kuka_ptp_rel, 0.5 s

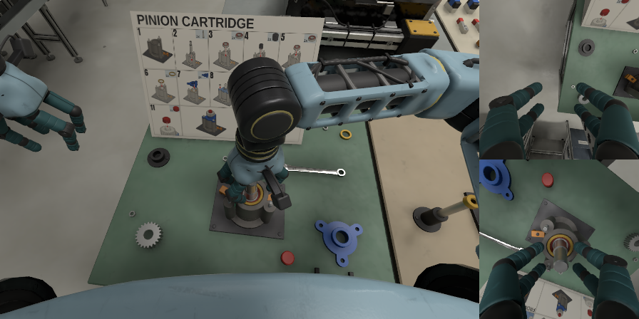R joints 85 27 -84 129 89 -95 -10, 297 -30 139, 0 0 -100, -37 93 0, 42, tips 19 -29 131, 19 29 131, -19 29 131, -19 -29 131. L joints 66 79 -46 127 -81 109 -42, 361 308 217, -1 0 -100, 0 -100 0, 48, tips 19 32 131, 19 -32 131, -19 -32 131, -19 32 131. Torso joints 662. Base. Camera 119 -1 545, 49 -1 -87, -3 -100 0

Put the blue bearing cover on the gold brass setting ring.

R: PTP_REL {A1 4.88, A2 -0.80, A3 4.97, A4 -1.76, A5 7.66, A6 -3.08, A7 0.16}
L: PTP_REL {A1 -1.36, A2 -0.44, A3 1.63, A4 -0.11, A5 -0.18, A6 0.55, A7 0.11}
L: GRIP(48.8)
